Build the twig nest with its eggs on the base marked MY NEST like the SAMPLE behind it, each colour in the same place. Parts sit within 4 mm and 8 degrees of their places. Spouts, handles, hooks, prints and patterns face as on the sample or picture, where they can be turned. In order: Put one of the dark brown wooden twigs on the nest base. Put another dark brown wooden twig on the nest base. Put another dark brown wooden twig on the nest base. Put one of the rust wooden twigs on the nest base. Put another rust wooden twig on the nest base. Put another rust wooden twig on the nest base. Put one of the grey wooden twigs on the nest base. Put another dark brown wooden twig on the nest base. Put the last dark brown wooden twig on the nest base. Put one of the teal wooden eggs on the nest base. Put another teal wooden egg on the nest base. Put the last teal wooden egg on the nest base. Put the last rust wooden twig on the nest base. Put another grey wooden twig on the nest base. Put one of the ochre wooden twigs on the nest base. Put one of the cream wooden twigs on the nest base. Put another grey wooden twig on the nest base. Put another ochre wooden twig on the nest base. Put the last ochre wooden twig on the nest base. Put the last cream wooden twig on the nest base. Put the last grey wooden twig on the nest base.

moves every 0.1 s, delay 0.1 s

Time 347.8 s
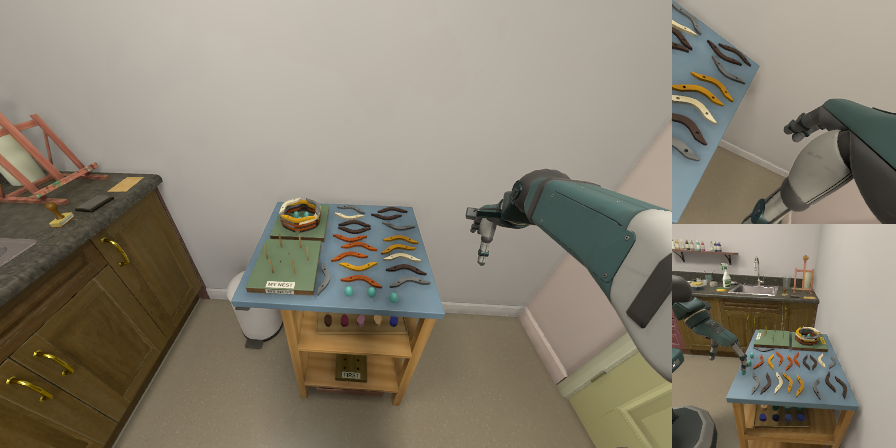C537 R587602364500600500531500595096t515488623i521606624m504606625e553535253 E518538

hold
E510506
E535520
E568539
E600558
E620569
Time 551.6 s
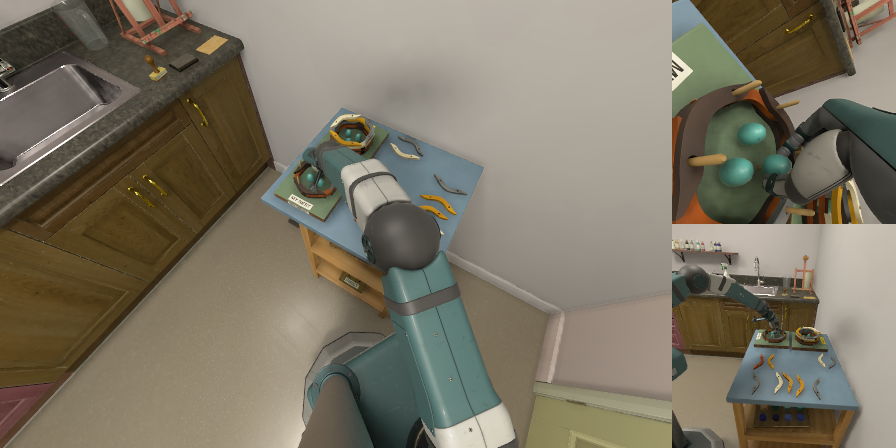C563 R487670389525594524431500573010t515529624i515565625m507543569e522577285 E562563

R500506500
R500506500
R500504500
R500502500
R500501500
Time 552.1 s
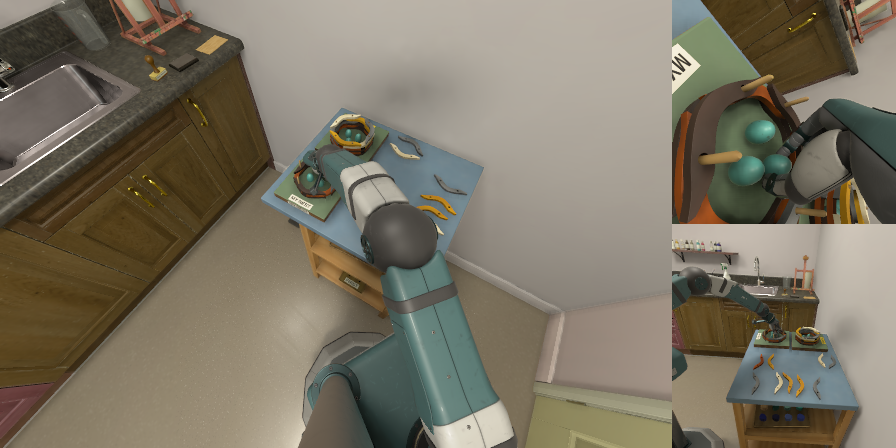C563 R487673389525594524431500573010t515529624i515565625m507543569e521579285 E562563

hold
hold
Rt499503499i501497499
Rt500501500i500499500
Rt500499500i500501500
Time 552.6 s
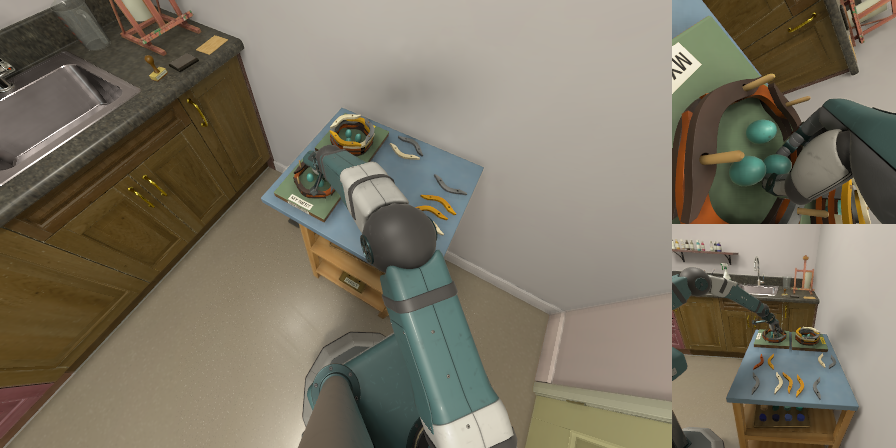C563 R487673389525594524431500573010t515529624i515565625m507543569e521579285 E562563

Rt501497500i500503500
Rt501495500i500505500
Rt500493500i500506500m500500502
hold
Rt500497500m499500504
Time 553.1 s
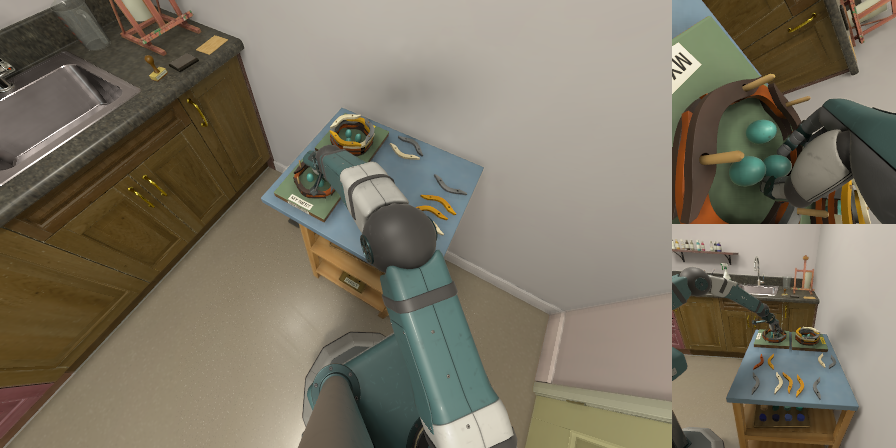C563 R487673389525594524431500573017t515524624i515570625m507543569e521579285 E562563

R500499499m499500504
R500494499
R500487500
R501475499
R504466497499502501500
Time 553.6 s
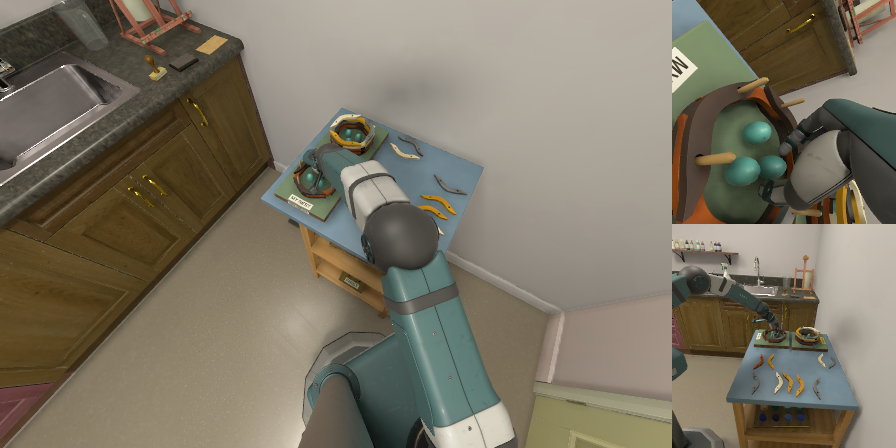C563 R487670389525594524431500573022t515521624i515573625m506543574e522577285 E562563

R512465491498507504500
R519470485497511507500
R524481481497514509500
R525490480497515509500
R525496480497515509500
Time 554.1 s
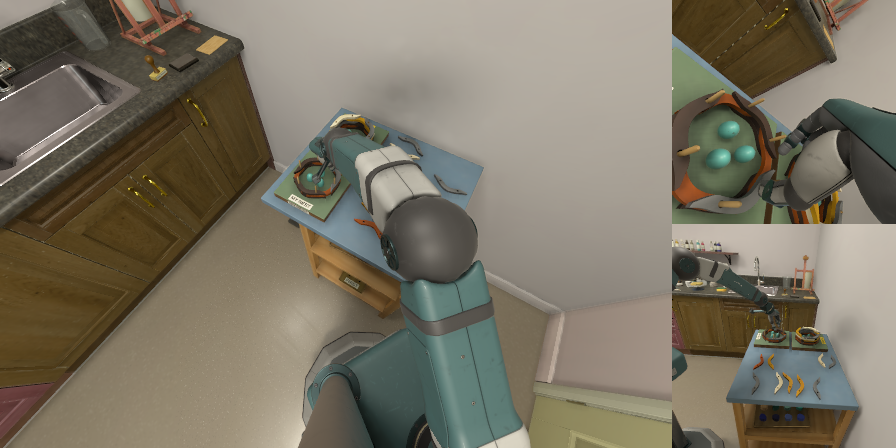C563 R494655383519597518443496582022t515521624i515573625m506543574e526563278 E562563

R524500480497515509500
R524502479497515509500
R523503478497515509500
R523505478497515509500
R523506478497515509500
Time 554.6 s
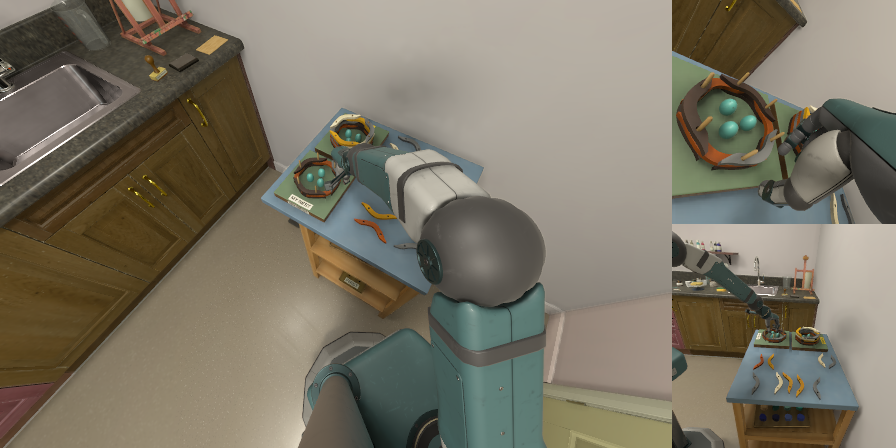C563 R506655372505599509468493595022t515521624i515573625m506543574e533553271 E562563

R522507478497515509500
R522508477497515510500
R521509477498515509500
R521510476498515509500
R520512476498515509500
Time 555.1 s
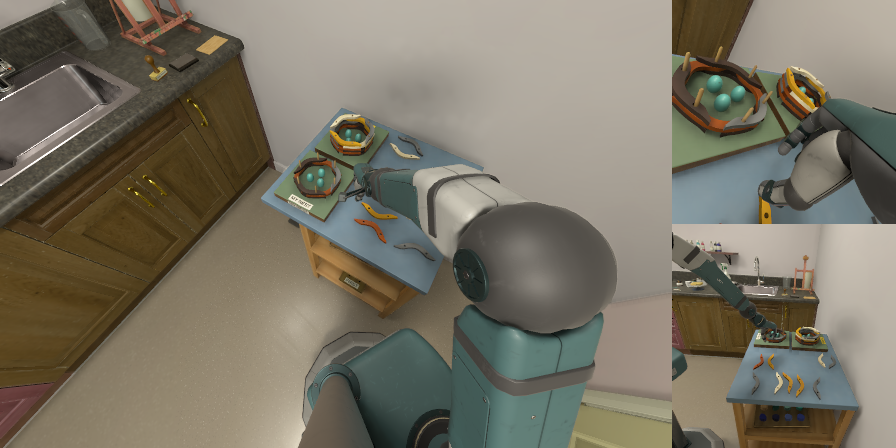C563 R517659359489599506497494600022t515521624i515573625m506543574e538547266 E562563

R519512477498514509500
R517513478498513509500
R516513480499512508500
R512512485499509505500
R507509491499505503500
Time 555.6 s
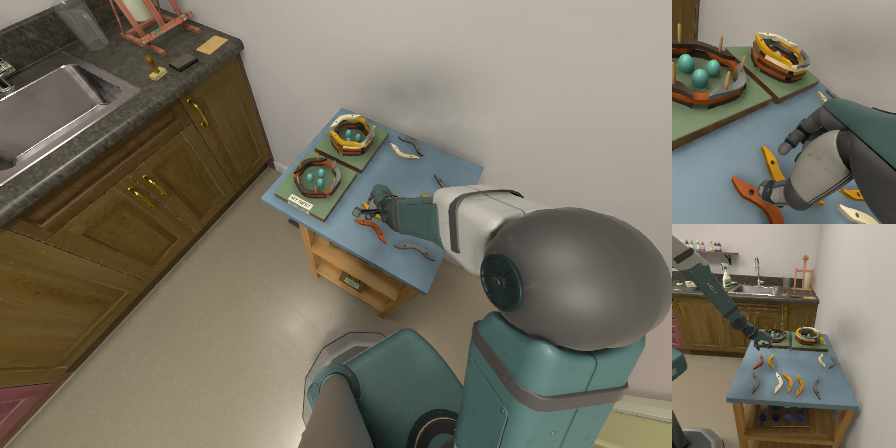C563 R526665347474596508524499597022t515521624i515573625m506543574e541544263 E562563

R503505496
hold
R501500500500500500500
hold
R500501500t500505500i500495500
R500505500
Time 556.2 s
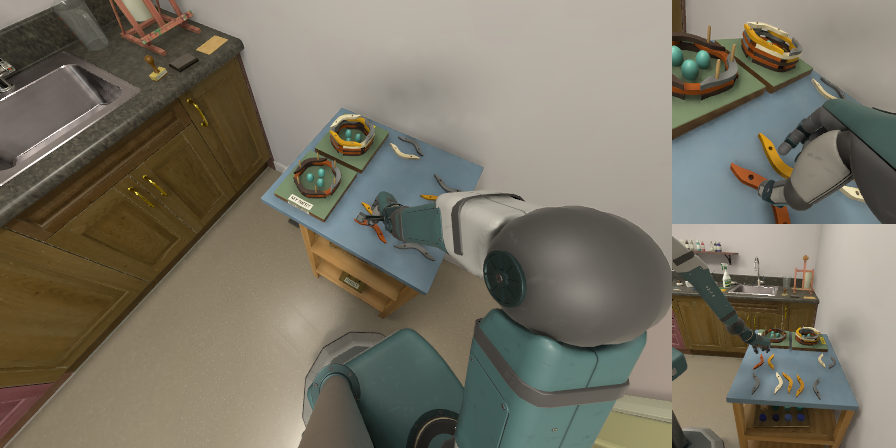C563 R527668345471595508529500596022t515521624i515573625m506543574e542545264 E562563

R500510500i500495500
R500517500t500505499i500494499m500501500
R500522499t500499500i500499500
R500520499t500504499i500494499
R500515500t500499500i500501500
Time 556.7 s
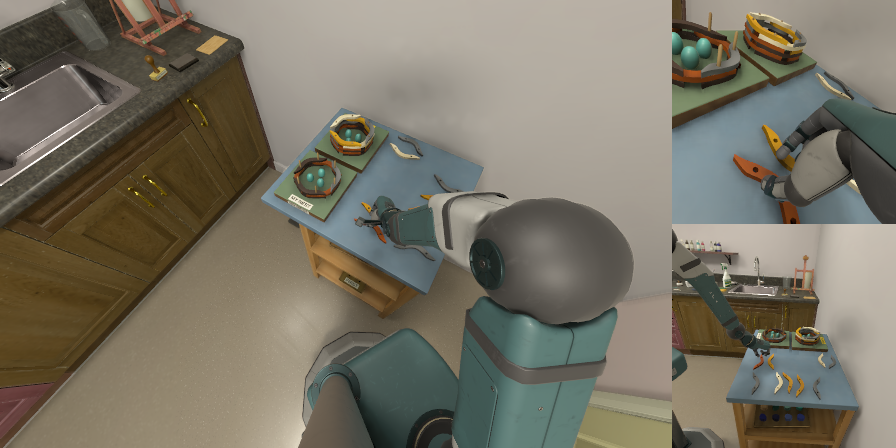C563 R527675344471595508528500596012t515527624i515566625m506543574e541549269 E562563

R500510500
R500507500t500498501
R500504500
hold
hold
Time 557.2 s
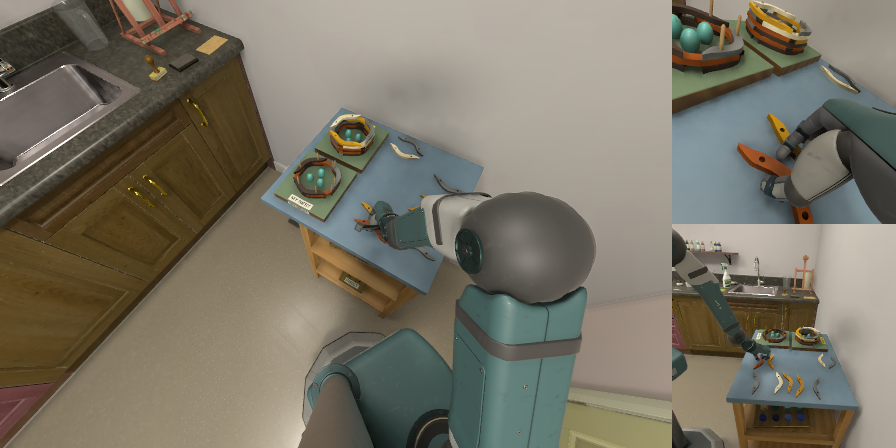C563 R527680345471595508528500596014t515526624i516567625m506544574e541552272 E562563

Rt500505500i500495500
Ri500491500
Rt500506500i500496500
Rt500505500i500495500
Rt499505500i500497500
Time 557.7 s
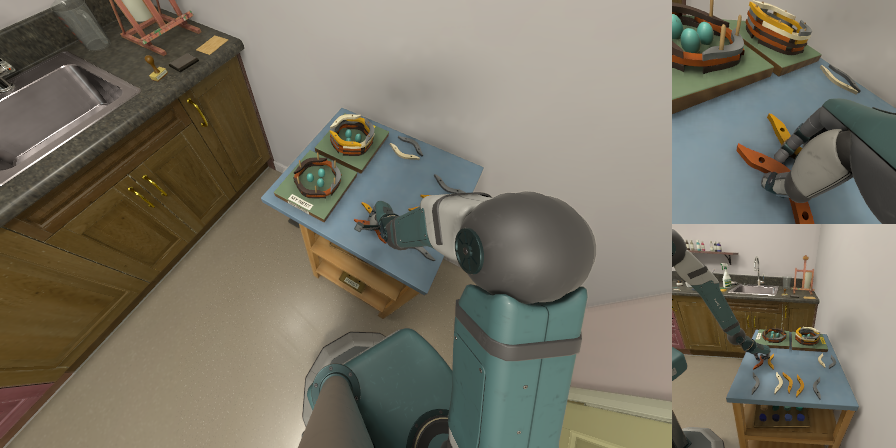C563 R527680344471595508528500596007t516530625i516561625m506544574e541552272 E562563

Rt500502499i500499500
Rt500504499i501497499m500500498
Rt500505499i501496499m500500497
R501500500
Rm500500497
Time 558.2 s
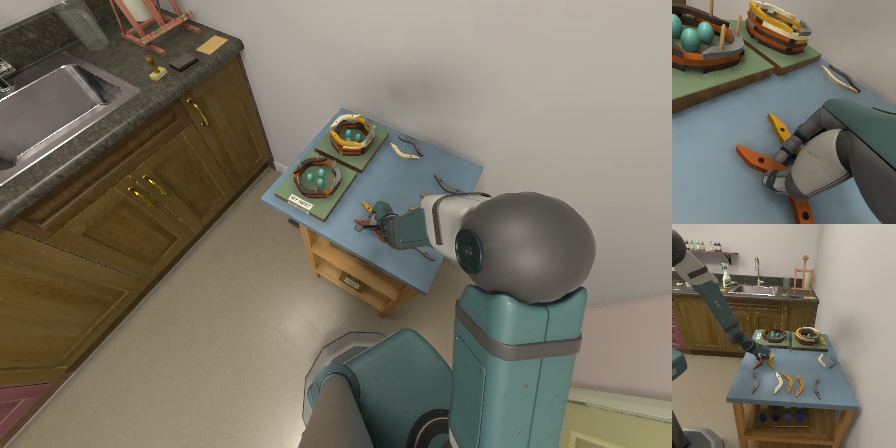C563 R527680344471595508528500596004t516532625i516559625m506544572e541552272 E562563

Ri500497499
R500494500
R500487501
R498474504
R496464508500499500500
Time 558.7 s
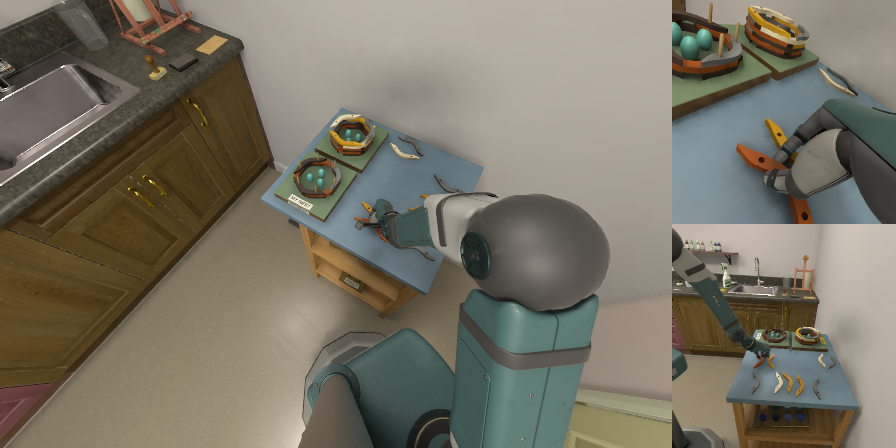C563 R527676345471595508528500596004t516533625i516559625m506544570e541551270 E562563

R490460520500498500500
R484464531500497500500
R479470539500496500500
R476477542500496500500
R474482544500496500500
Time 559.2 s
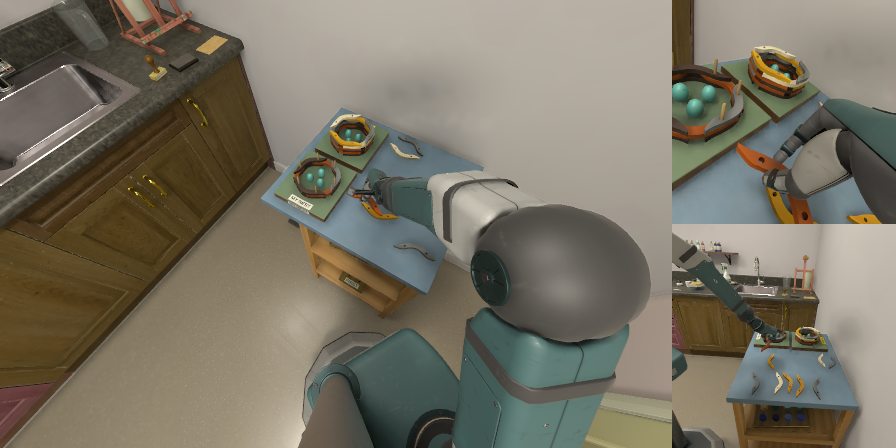C563 R520658359472596507524500597004t516533625i516559625m506544570e540546265 E562563

R472486545500496500500
R470490545500496500500
R469492544501496500500
R468495544501496500500
R468499543501497500500
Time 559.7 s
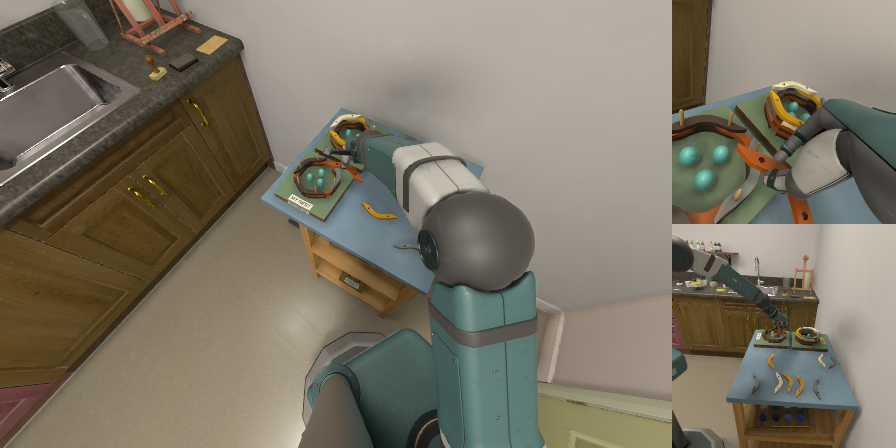C563 R504652384472596504516501599004t516533625i516559625m506544570e534557275 E562563

R469503539501497501500
R472506534501497500500
R479508524
R489509513501499501500
R496505505
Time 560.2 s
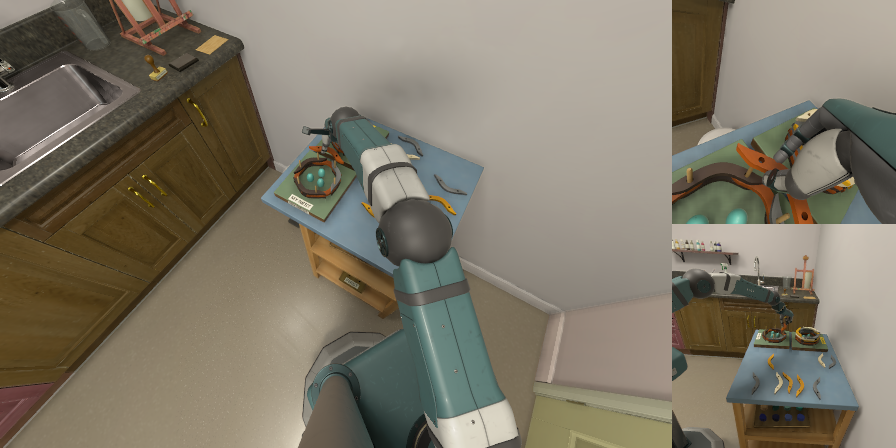C563 R490654401472596502511501599004t516533625i516559625m506544570e527580287 E562563

hold
hold
R500500500
R500500500
R500502499501501501500
R500504499
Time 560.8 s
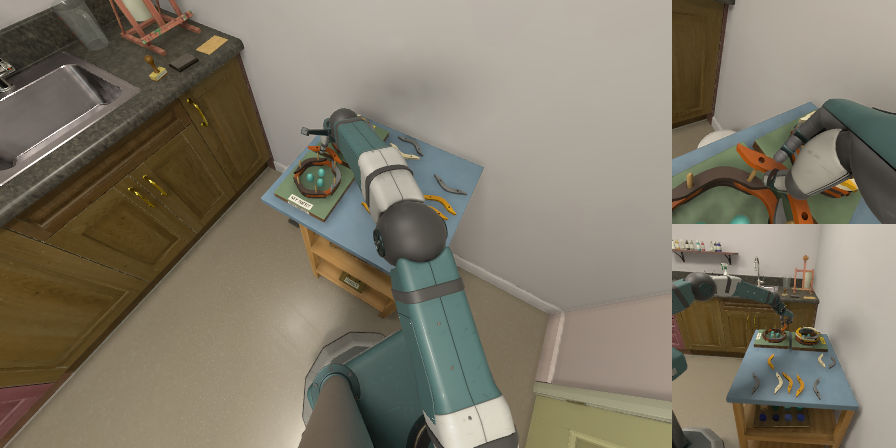C563 R490655402471596503511500599004t516533625i516559625m506544570e526582288 E562563

R500505499500501501500
R500506500
R500507500
R500507500
R500506500
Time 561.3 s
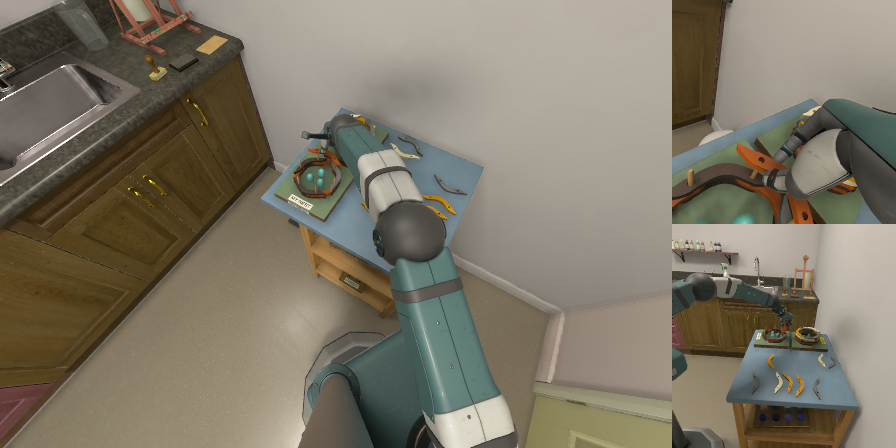C563 R489659401470595504513500599004t516533625i516559625m506544570e526583289 E562563

R500505500
hold
hold
hold
hold
